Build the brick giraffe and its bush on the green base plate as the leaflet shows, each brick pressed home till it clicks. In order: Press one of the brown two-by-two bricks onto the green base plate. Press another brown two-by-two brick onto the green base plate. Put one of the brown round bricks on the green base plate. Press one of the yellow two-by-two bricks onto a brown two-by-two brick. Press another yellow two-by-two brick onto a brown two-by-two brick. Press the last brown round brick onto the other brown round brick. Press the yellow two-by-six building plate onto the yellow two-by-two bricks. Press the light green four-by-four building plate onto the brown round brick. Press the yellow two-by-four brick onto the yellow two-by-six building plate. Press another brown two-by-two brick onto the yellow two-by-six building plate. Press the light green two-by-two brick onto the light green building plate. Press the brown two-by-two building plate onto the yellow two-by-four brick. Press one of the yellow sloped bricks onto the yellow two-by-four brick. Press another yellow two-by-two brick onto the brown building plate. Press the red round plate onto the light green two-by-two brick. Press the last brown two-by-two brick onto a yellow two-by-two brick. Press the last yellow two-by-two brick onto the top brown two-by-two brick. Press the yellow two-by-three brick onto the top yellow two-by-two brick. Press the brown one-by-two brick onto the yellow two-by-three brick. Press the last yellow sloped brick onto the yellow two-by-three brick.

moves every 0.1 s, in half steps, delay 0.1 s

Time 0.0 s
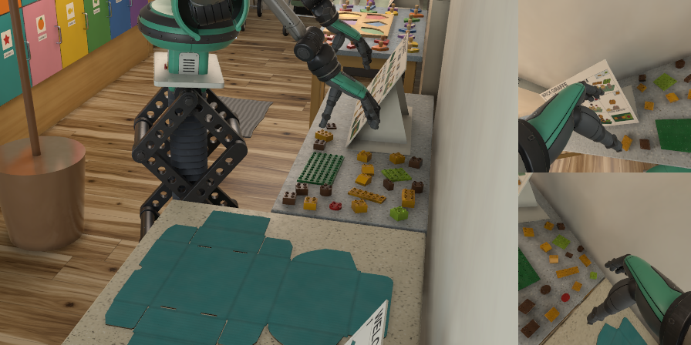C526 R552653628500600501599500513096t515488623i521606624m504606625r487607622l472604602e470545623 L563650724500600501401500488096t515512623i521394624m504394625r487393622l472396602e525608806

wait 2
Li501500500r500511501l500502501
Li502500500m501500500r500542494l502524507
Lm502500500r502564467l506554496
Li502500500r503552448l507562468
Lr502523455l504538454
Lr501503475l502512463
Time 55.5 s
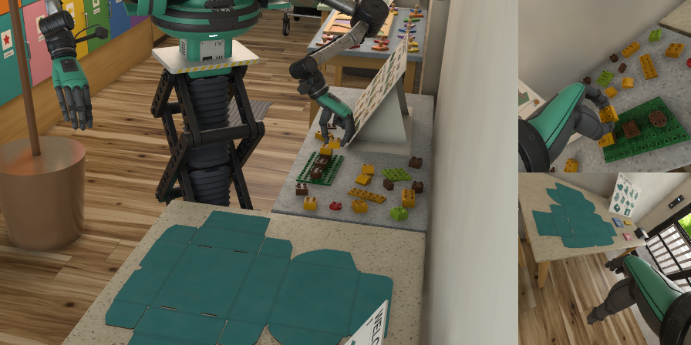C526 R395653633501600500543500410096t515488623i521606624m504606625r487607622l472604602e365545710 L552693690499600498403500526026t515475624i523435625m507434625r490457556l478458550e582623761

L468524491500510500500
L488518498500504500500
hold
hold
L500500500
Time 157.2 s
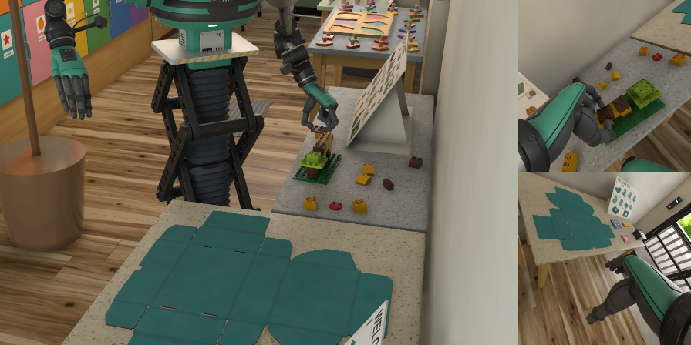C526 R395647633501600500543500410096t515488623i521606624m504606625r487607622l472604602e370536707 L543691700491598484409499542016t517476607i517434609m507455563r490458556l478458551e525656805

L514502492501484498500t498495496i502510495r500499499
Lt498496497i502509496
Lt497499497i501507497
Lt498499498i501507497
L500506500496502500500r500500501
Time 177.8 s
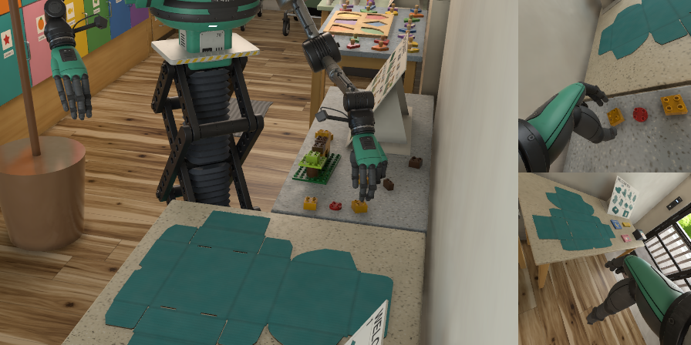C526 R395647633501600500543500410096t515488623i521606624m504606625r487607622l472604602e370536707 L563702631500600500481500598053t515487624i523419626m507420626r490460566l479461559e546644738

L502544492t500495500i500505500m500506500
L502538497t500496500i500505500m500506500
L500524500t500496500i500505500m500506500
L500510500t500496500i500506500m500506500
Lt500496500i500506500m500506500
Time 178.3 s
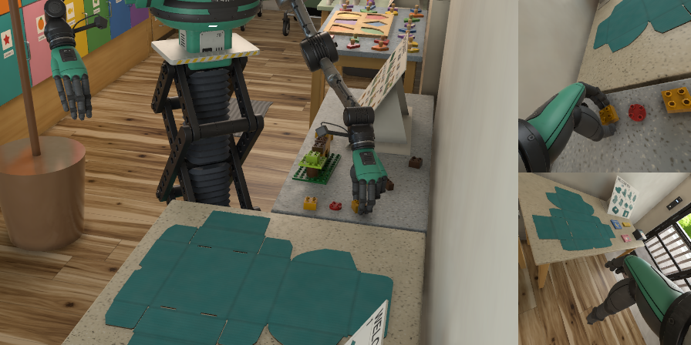C526 R395647633501600500543500410096t515488623i521606624m504606625r487607622l472604602e370536707 L563711630500600500481500598037t515480624i523427626m507430626r490460566l479461559e543642734

Lt500496500i500506500m500506500
Lt500496500i500506500m500506500
Lt499500500i500506500m500501500
Li500504500m500500499
Lt501487497i499505498m499507497r500500499
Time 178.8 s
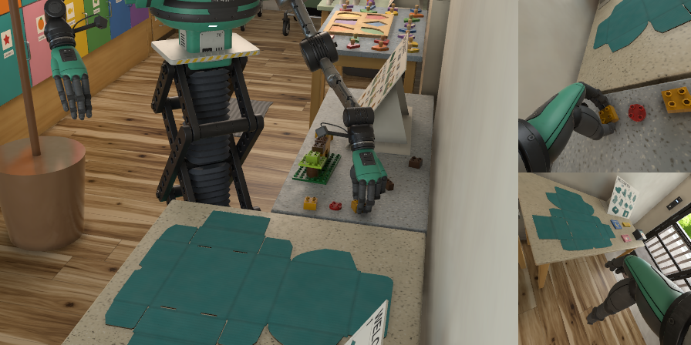C526 R395647633501600500543500410096t515488623i521606624m504606625r487607622l472604602e370536707 L563711630500600500481500598029t515478625i524434626m507435626r490460566l479461559e543642734

L499496502t503473493i499509497m499513495r500500497l500500497
L499476502t504465488i498514495m499516493
L499452506500498500500t503467489r500500497l501500497
L488440533499488502500i498516495m499517493r500500497l501499498e523524552
L478440563501474503500l501499498
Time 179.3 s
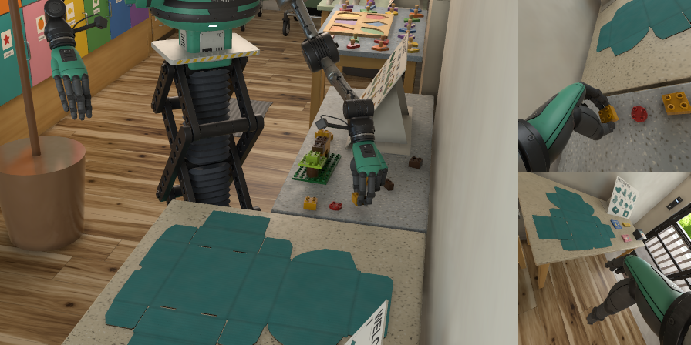C526 R395647633501600500543500410096t515488623i521606624m504606625r487607622l472604602e370536707 L563706630500600500480500598026t515476624i524435625m507436625r490460563l479461556e544643736

L470450586502464501500r500500497l500500498
L466460596502456501500i498515495l500500498
L466468600502450501500r500499497l500500498
L467470599502446501500
L467470599502444501500r500499498l500499498
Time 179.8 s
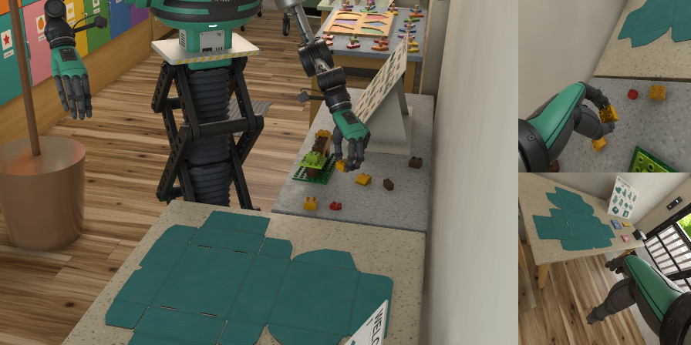C526 R395647633501600500543500410096t515488623i521606624m504606625r487607622l472604602e370536707 L556693652500600499448501586026t515476625i524436626m507436626r490460559l479460553e544654758

L466472600502444501500
L466472600502448501500
L466476600502452501500r500499499l500499499
L468482592502458501500
L471490580503468499500
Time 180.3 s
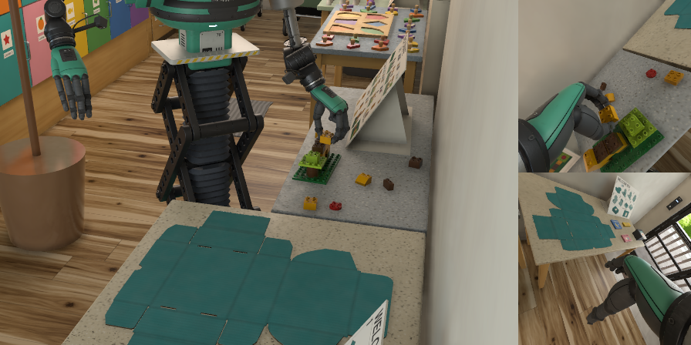C526 R395647633501600500543500410096t515488623i521606624m504606625r487607622l472604602e370536707 L546685681500600497412501548026t515476625i524436626m507436626r490459557l478458551e532661775

L480506555503478499500r499499499
L489522531503488499500e492500523
L496518511
L501508503502498501500
hold
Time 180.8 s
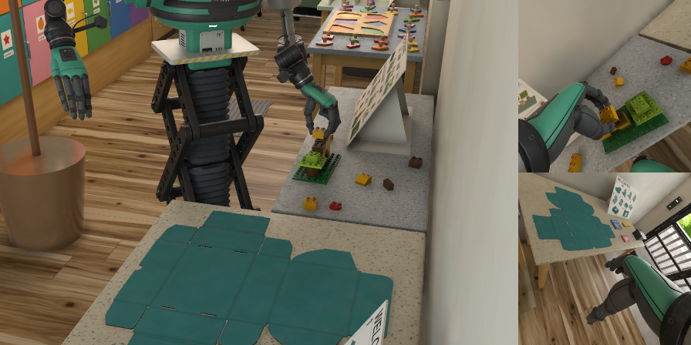C526 R395647633501600500543500410096t515488623i521606624m504606625r487607622l472604602e370536707 L543687691501600498407501536026t515476625i524436626m507436626r489458556l478458551e527661784

hold
L499510497503498499500
L500520496505494498500
L499522497505494498500t504467488r500499500
L500520500
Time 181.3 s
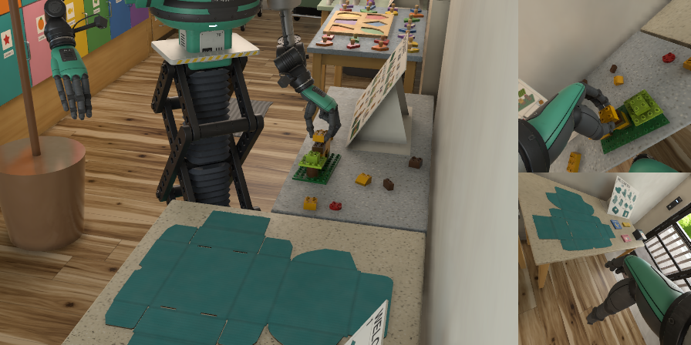C526 R395647633501600500543500410096t515488623i521606624m504606625r487607622l472604602e370536707 L543690691501600501405501533026t515476625i524436626m507436626r489458556l478458551e526662782

L500516500
L500514500
L500514500
L500520500
L500526500
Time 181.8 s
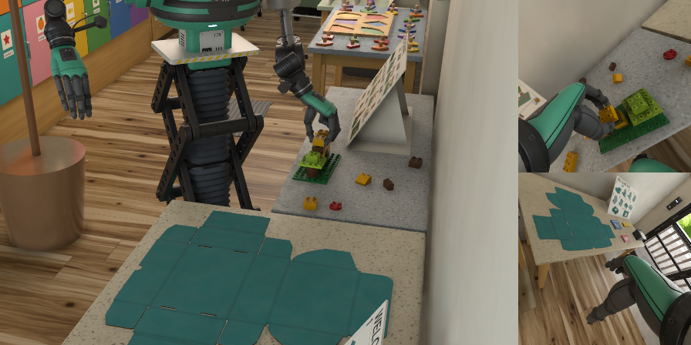C526 R395647634501600500543500410096t515488623i521606624m504606625r487607622l472604602e370536707 L543692691501600501405501532025t515476624i524436625m507436625r490457556l478458551e526662782

L500528500
L499522502
L499520502
L499514502
L499510502
hold
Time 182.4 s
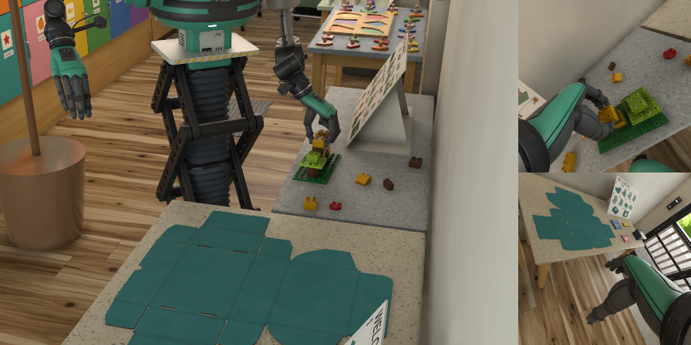C526 R395647633501600500543500410096t515488623i521606624m504606625r487607622l472604602e370536707 L543693691501600500405501532025t515477624i524436625m507436625r490457556l478458551e526662782

L499510502
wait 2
L499506502t501483496i499508498m499508497
L499500502t500499500i500501500m500501500
Lt500501500i500499500m500499500
L500496500t500501500i500498500m500499500
L499482502t500501500i500498500m500498500
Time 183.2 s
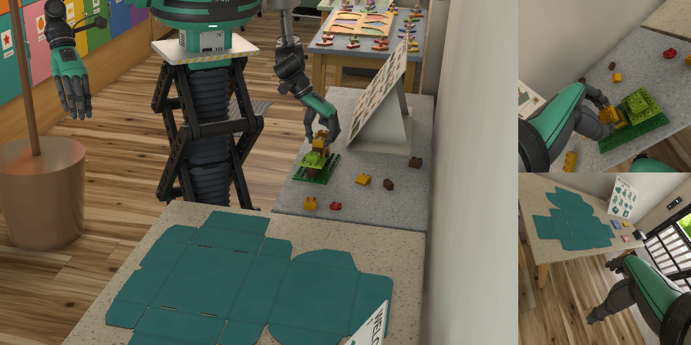C526 R395647633501600500543500410096t515488623i521606624m504606625r487607622l472604602e370536707 L543693691501600501405501532029t515479625i524435626m506435626r490457556l478458551e525662782

L500464500t500502500i500498500m500498500
L500454500t500507499i500491499m500490499r500502503l500501503
L500454500t500506500i500490500m500489500r500503504e510498487
L500470500t500503500m500492500r500502506l501502506e509498492
Ll501501503e504500498
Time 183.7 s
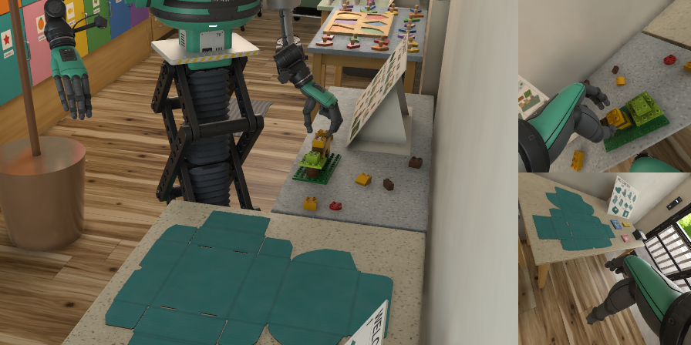C526 R395647633501600500543500410096t515488623i521606624m504606625r487607622l472604602e370535707 L543685691501600501405501532043t515484624i524427625m506426625r490459558l478459553e526662780

Lt500499500i499499500
Lt500499500r500500502l500500502
L500498500
Lt500502501i499496501m499504498
Lt500511501i497486501m499518488r500500501l501501501
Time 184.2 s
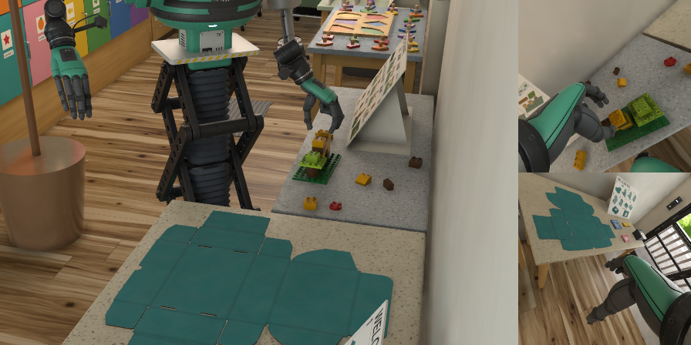C526 R395647633501600500543500410096t515488623i521606624m504606625r487607622l472604602e370536707 L543683691501600501405501532046t515484624i523423626m507423626r490460563l478460557e527662779

Lt500521500i495479500m499531469r500500501
Lt501523498i494479498m500528460r500500502l501500501
Lt500518498i494485497m501515466l500500501
Lt500510498m501502481l500500501
Lm501500491
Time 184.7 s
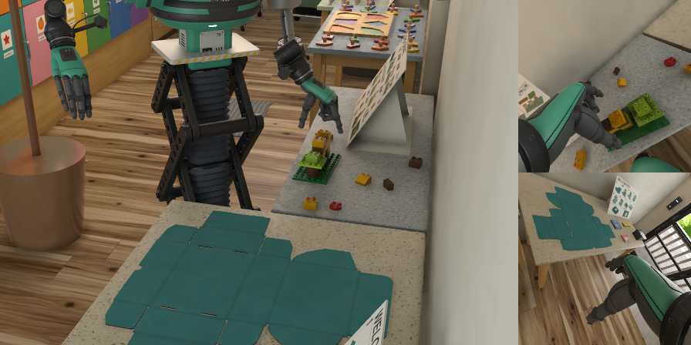C526 R395647633501600500543500410096t515488623i521606624m504606625r487607622l472604602e370536707 L543683691501600501405501532069t515510624i516396624m506457581r490460566l479461559e527662779

Li500499500m500500495
L502502497500502500500t500497501i500502501
L503508474500514500500t500492501i500508501
L506514448503530499500t500489501i500512501
L508520429504548498500t500488501i500512500
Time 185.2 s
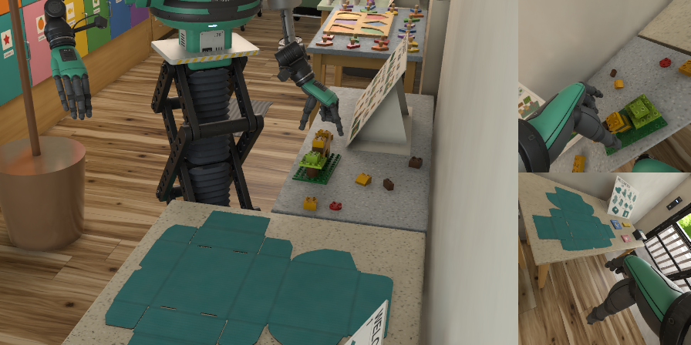C526 R395647633501600500543500410096t515488623i521606624m504606625r487607622l472604602e370536707 L543684687501600502408501539063t515507624i515401625m506457575r490460566l479461559e527661778

L511524416504562498500t500490497i500513491
L510524418504570498500t500489491i500513484
L507522423503572495500t501488484i501511484
L506520428501572494500t501490485i500503492
L507518431500572496500t500496492i501503497
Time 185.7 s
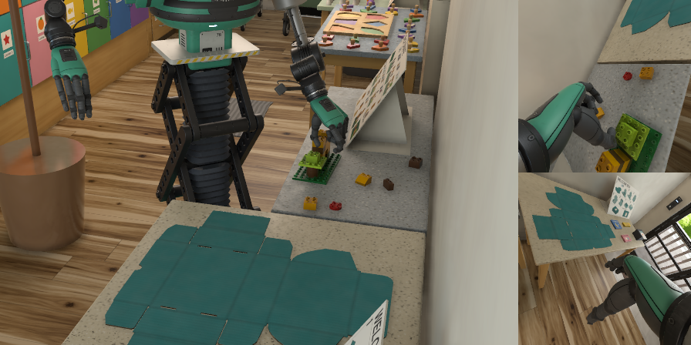C526 R395647633501600500543500410096t515488623i521606624m504606625r487607622l472604602e370536707 L546691667507600505445500583033t516487613i516422609m506457575r490460566l479461559e538658769

L507518431500572496500t499499498i500499500
L507520431498572495500t500496500i501504498m500500499r500500499l500500499
L508522429498574495500t500498498i500501499m500500499r500500501l501500500
L509526427498572495500t500497499i500502499r501500500
L509530423496566495500t501492497i501507498m500500497r500500498l500500498
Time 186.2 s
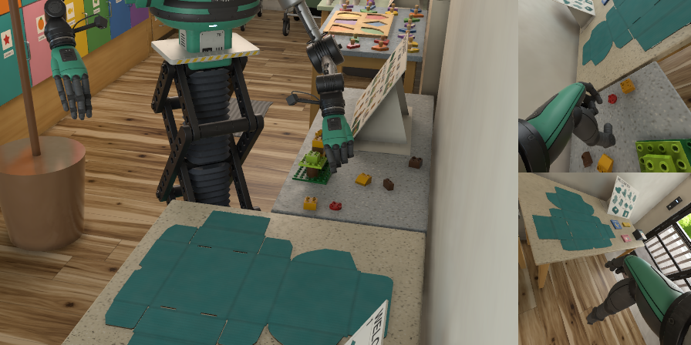C526 R395647633501600500543500410096t515488623i521606624m504606625r487607622l472604602e370536707 L548697648514599500508499600027t516482607i516424607m506457574r490460566l479461559e550651757

L508534424496560495500t500500499i500501500m500500501r500500501l500500501
L507534447495542497500i500499501r500500501l500500501
L504532472496524500500m500500502
L500522491497512501500
L499508497498504499500
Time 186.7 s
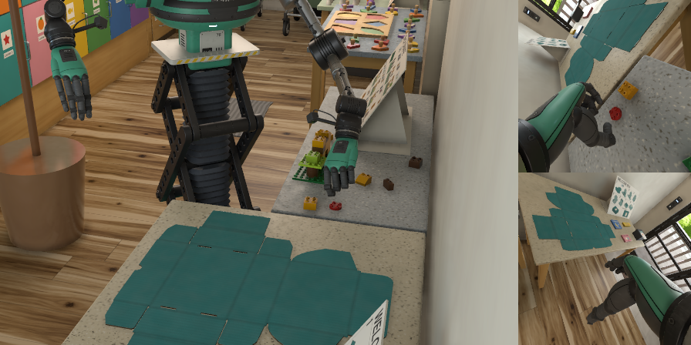C526 R395647633501600500543500410096t515488623i521606624m504606625r487607622l472604602e370536707 L550706634515599493546500589026t516482606i516425608m506457574r490460566l479461560e551642740

hold
hold
L500520496
L499538493
L498540492
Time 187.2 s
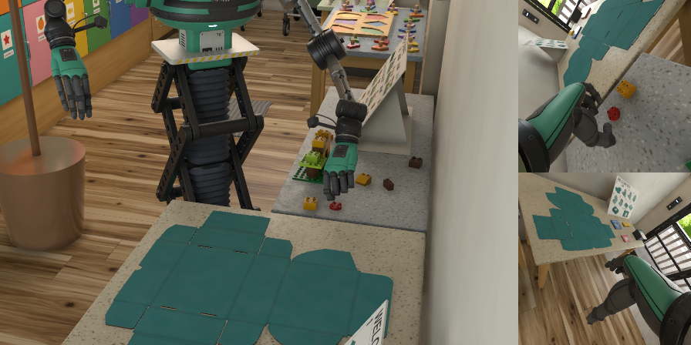C526 R395647633501600500543500410096t515488623i521606624m504606625r487607622l472604602e370536707 L549709633515598492547500588026t516482606i516425608m506457574r490460566l479461560e549642738

L498534495
L500526500
L500518500
L502510501
hold
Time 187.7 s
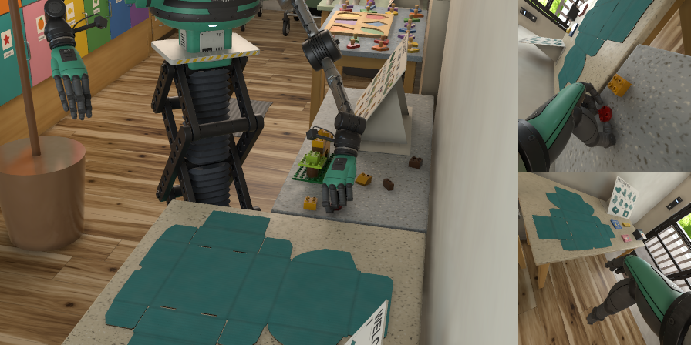C526 R395647633501600500543500410096t515488623i521606624m504606625r487607622l472604602e370536707 L549716632515598492547500588026t516482606i517425607m506457574r490460566l479461560e545641734

hold
Lt501500500
Lt501498500i500502501
Lt501496500i500504501
hold
Lt500496500i500505500
Li500505500
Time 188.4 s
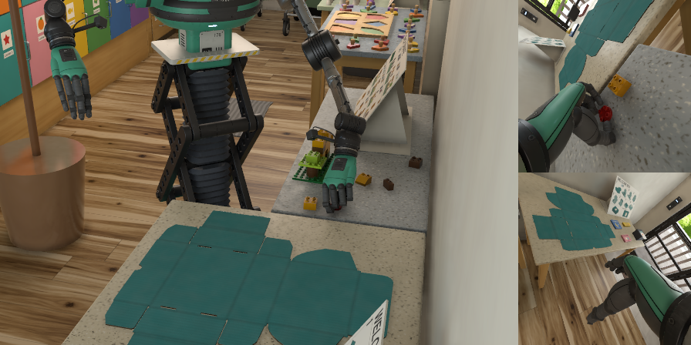C526 R395647633501600500543500410096t515488623i521606624m504606625r487607622l472604602e370536707 L549716632515598491547501588021t517479606i517428607m506457574r490460566l479461560e545641734

hold
Lt500497500i500504501
Lt501497500i501504501
Lt500501500i500501500
Lt500498499i500504499m500500498r500500498l500500498
Lt500494498i501507497m500500497r500500497
Lt500492498i501508497m500500497l501500497
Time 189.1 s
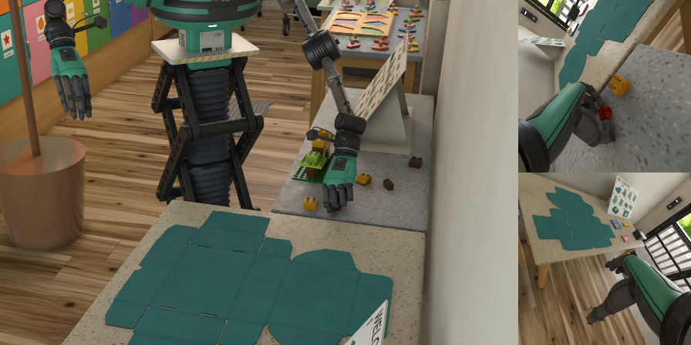C526 R395647633501600500543500410096t515488623i521606624m504606625r487607622l472604602e370536707 L549716632515598491547500588017t517477606i517433607m506457574r490460566l479461560e545641734

Lt501491497i502509497m500500497r500500497
Lm500500497r500500497l501499497
Lm500500497
Lm500500497r500500497l500500498
Lm500500497r500500497l500500498
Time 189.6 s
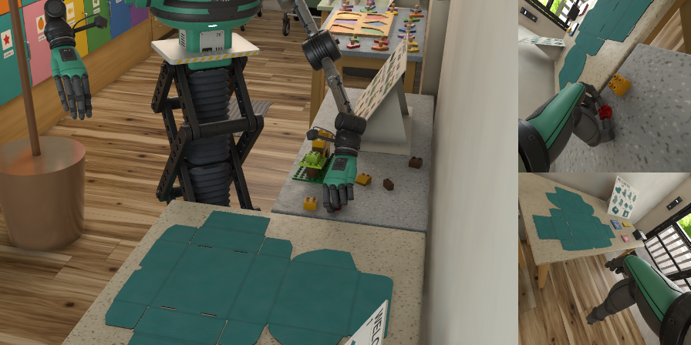C526 R395647633501600500543500410096t515488623i521606624m504606625r487607622l472604602e370536707 L549716632515598492547500588015t517474606i518433607m506457568r491460561l479460555e545641734

L499500502
L498476503500498500500m500500497r500499497l500499498
L497450510500492500500
L492440530502472501500
L486444549502450501500t500492497i501510496m500499498r499499499l500499499
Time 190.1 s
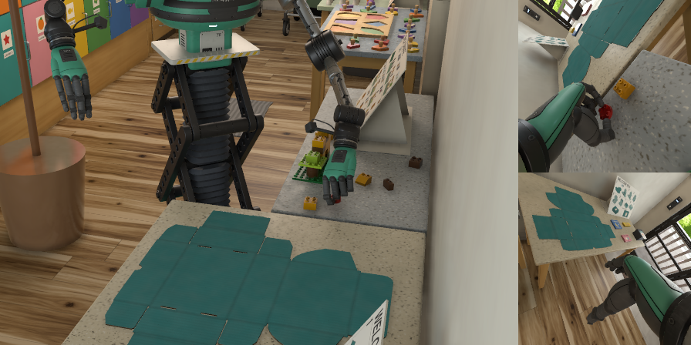C526 R395647633501600500543500410096t515488623i521606624m504606625r487607622l472604602e370536707 L549711633516598492544500590015t517474606i518433607m506456565r491459557l479460552e548642738

L482452561502436501500
L482460561500428500500
L484468560500424500500m500499500r500499499
L485472558500424500500
L486476557502424501500
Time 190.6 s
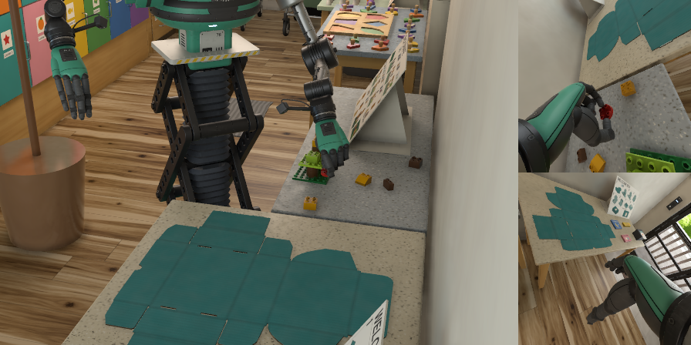C526 R395647633501600500543500410096t515488623i521606624m504606625r487607622l472604602e370535707 L545698649517599502482501598015t517474606i517433608m506455563r490458556l478459551e546652756

L485476558502422501500
L484476560503422499500e466512499
L483476562503424499500e484504491
L483476566503426499500e492502491
L480478572503430499500e477506496
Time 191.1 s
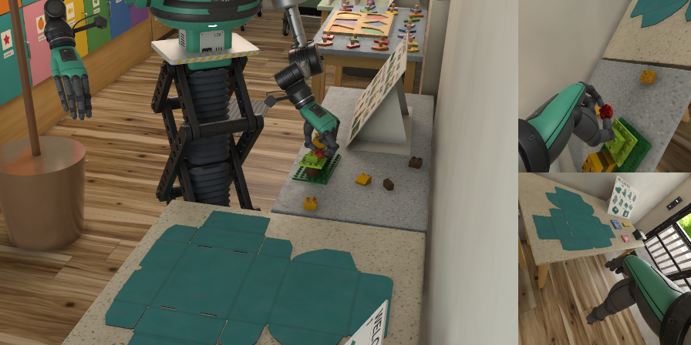C526 R395647633501600500543500410096t515488623i521606624m504606625r487607622l472604602e370536707 L541691666511599511423502564015t517474606i517433608m506455563r490458556l478459551e536657759

L483492562503444499500e469508501
L488512541503462499500
L494518522504480500500
L498510508
hold
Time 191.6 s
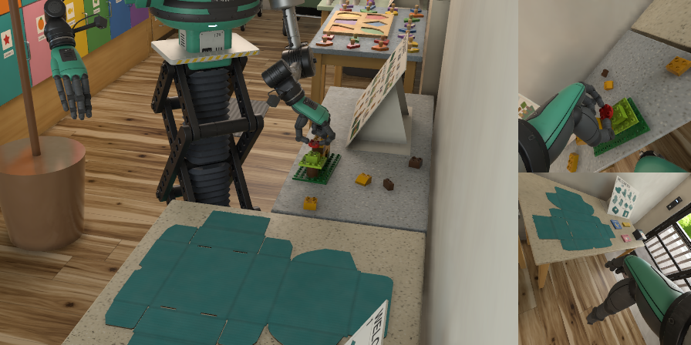C526 R395647633501600500543500410096t515488623i521606624m504606625r487607622l472604602e370536707 L538691678507599515405502531015t517474606i517433608m506455563r490458556l478459551e531659760

hold
L498510499492504493500
L497520498486506488500
L497522501490504490500
L500518500
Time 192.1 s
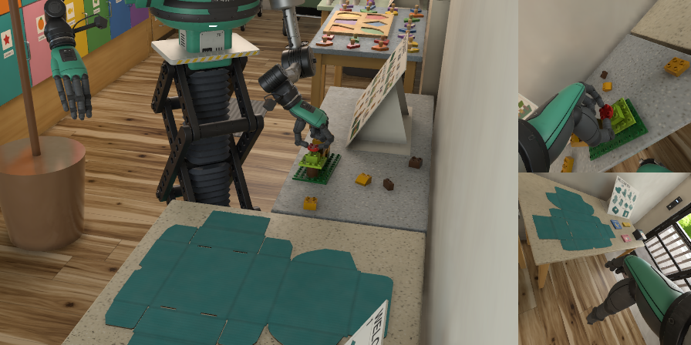C526 R395647633501600500543500410096t515488623i521606624m504606625r487607622l472604602e370536707 L537694677511599510406507533015t517474606i517433608m506455563r490458556l478459551e531660762

L500514500
L500512500
hold
L500506500
hold
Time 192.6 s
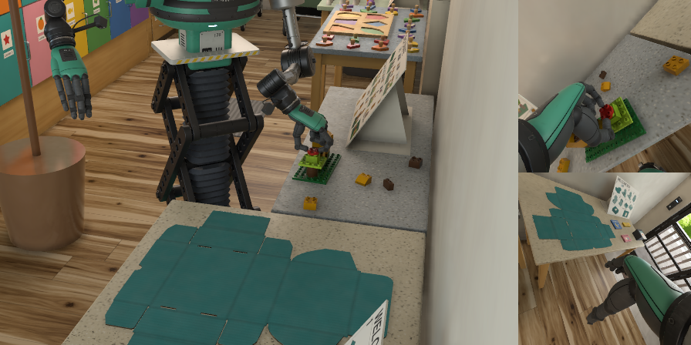C526 R395647633501600500543500410096t515488623i521606624m504606625r487607622l472604602e370536707 L537696677513599508406510533015t517474606i517433608m506455563r490458556l478459551e531660764

hold
L500502500t500496499i501505498
L500500500t501500500i500501500
Lt500501500i500499500
L500496500t500502500i500498500
L500486500t500503501i500497500
L500478500499500502500t499505500i499495500m500501502r500501502l500501502
L503484499493500508500m500501506r500501504
L503496499490500513500m500502507l500502505
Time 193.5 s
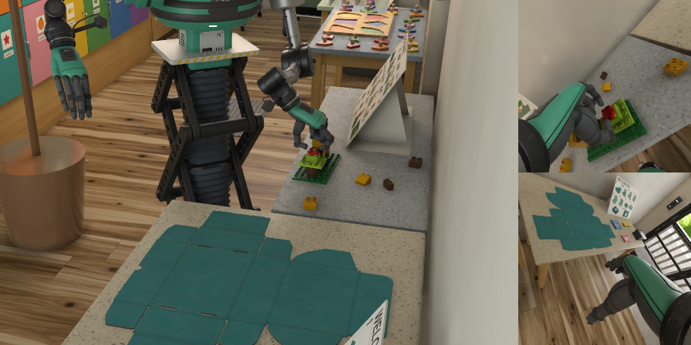C526 R395647633501600500543500410096t515488623i521606624m504606625r487607622l472604602e370536707 L537694677513599508406509534020t517477607i517430608m506455563r490458556l478459552e531660763

L503502499490502517500i500499500m500501507r500501506l500501503
L503500499490502517500m500500505r500501505
L503500499m500500504r500501505l501500502
Lr500500502
Lr500500502
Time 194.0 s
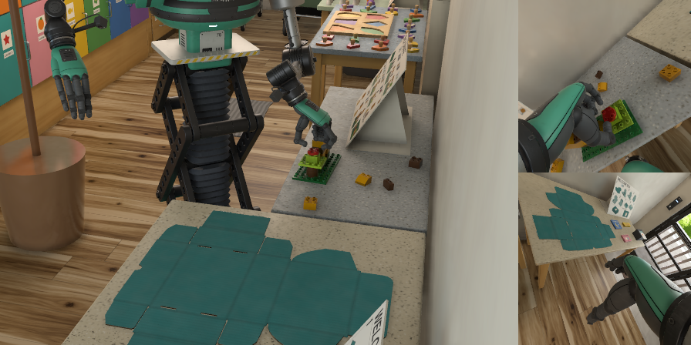C526 R395647633501600500543500410096t515488623i521606624m504606625r487607622l472604602e370536707 L537694676500600500406500534023t516480606i517427608m506457573r490460564l478460556e531660767

Ll500500502
Lt500497500i500503500
Lt501492500i501508500l500500502
Lt501488500i501512500
Li501512500
Lt501494500i501505500
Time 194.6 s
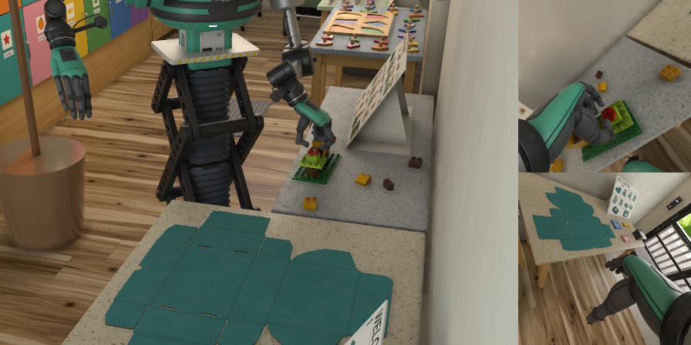C526 R395647633501600500543500410096t515488623i521606624m504606625r487607622l472604602e370536707 L538694676500600500406500534013t517473606i517434608m506457574r490460566l479461559e531660767

Lt501496500i501505500
Lt500496500
Lt499504499i500504498
Lt500498497i501508496m500500498r500500498l500500498
Lt500499500i499500500m500500501r499500500l500501500
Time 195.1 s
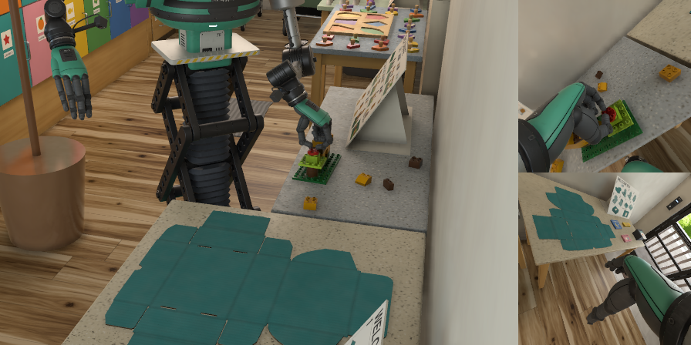C526 R395647633501600500543500410096t515488623i521606624m504606625r487607622l472604602e370536707 L538694676500600500406500534001t517465606i519443608m506457574r490460566l479461560e531660767

Li499498501r499500500
Lt500498502i499496502r500500501l500500501
Lt501498498i501503498m500500499r500500499l501499499
L500508500t500499500i500500501m500499500r501500500l501500500
L500516500i500499501
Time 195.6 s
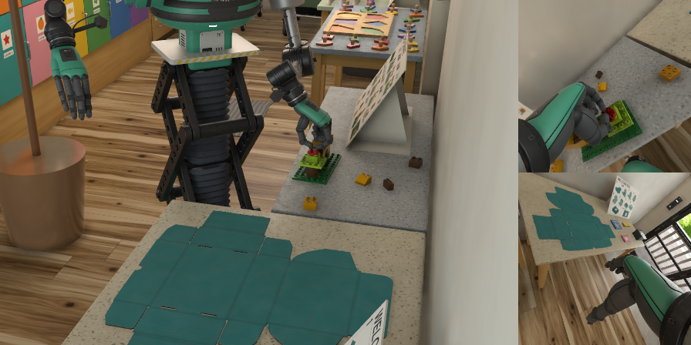C526 R395647633501600500543500410096t515488623i521606624m504606625r487607622l472604602e370536707 L538694676500600500406500534000t518463606i519443607m506457575r490460566l479461559e531660767

L499520502r500500501l500500501e504500505
L499524502e506500506
L501528503
L499528502t500502501
L499528502t500499501i499500501m500500498r500500499l500500499
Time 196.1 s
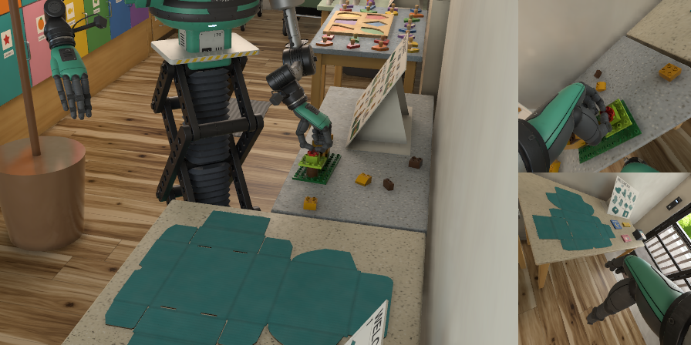C526 R395647634501600500543500410096t515488623i521606624m504606625r487607622l472604602e370536707 L538696676501600499406501534000t518462605i519444606m506456575r490460566l479461560e532660768

L499526502503500502500t501497500i500503500m500500497r500500497l500500497
L499518502t501495500i501504500m500500497l501500497
L499508502t501495500i501504500m500500497r500500497
L496492502i500503501m500500497r500500497l501499498
L496476502t500498500i500502502m500500497l501500498
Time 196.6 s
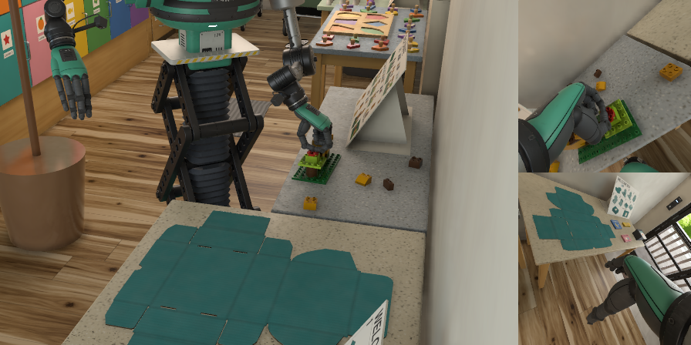C526 R395647633501600500543500410096t515488623i521606624m504606625r487607622l472604602e370536707 L538697676500600499406500533000t518459603i520447604m506456571r490460563l479461557e532660768

L497456501t500505502i499496503m500500502r500500502l500500502
L500450500m500500502r500500502l500501504
L500466500t500504502r500500502
Lm500500502r500500502
hold
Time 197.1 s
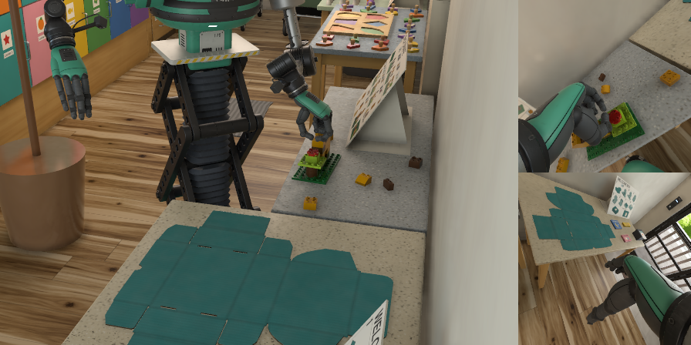C526 R395647633501600500543500410096t515488623i521606624m504606625r487607622l472604602e370536707 L537688676500600500406500534000t518463606i519443608m506456571r490460564l479461559e532660766

L500500500m500500502
Lt500501502i499498503m500500502
Lt500509509i498487512m499501512
Lt500524517i498470518m498487535
Lt499539515i502459513m498459548
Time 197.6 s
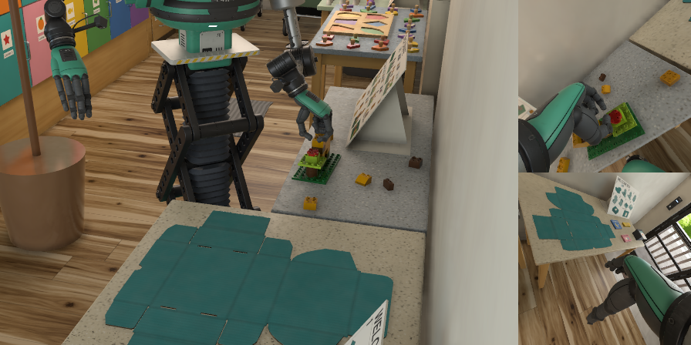C526 R395647633501600500543500410096t515488623i521606624m504606625r487607622l472604602e370536707 L537688676500600500406500534007t518469612i517435616m506457580r490460565l479461560e532660766

Lt500535509i506466504m498438538
Lt498525500m501457518
Lt498512498i504494498m502476501
Lm502491499
Li501498499m501493499
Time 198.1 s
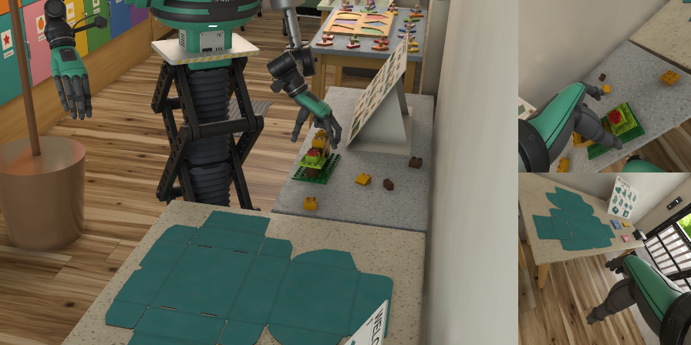C526 R395647633501600500543500410096t515488623i521606624m504606625r487607622l472604602e370536707 L537688676500600500406500534096t516510624i522396625m505401626r490460565l479461560e532660766

hold
hold
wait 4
L500496500t500497501i501498499m500501500
L502474501500498500500t499490501i501503500m500507500
L511456504497494501500t499484501i500508499m500512500
